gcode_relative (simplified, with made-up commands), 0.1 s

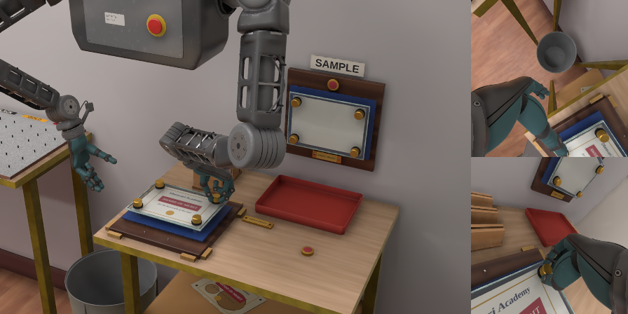R 144 -87 73, 0 -1 -100, 58 -82 0, 13, tips 16 32 124, 24 62 125, 6 58 124, -10 43 56. L 88 240 94, 0 -87 -50, 0 -50 87, 96, tips 15 12 123, 24 -106 124, 6 -106 125, -10 -41 66. Base. Camera -1231 -764 1025, 80 36 -47, 42 -91 1

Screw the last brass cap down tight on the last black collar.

T1 G91 G1 X-0.7 Y-0.1 Z0.0 A0.2 B0.0 C-4.1 S0.6
